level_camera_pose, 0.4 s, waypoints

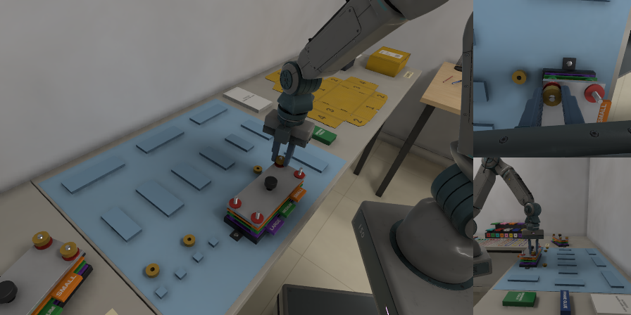R 156 458 565, 0 100 0, 86 0 -51, 23. Base. Camera 543, 5 63 77, 100 -9 0
R539614391500600500586500449023 B500500500

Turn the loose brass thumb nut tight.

R539614391500600500504500400013
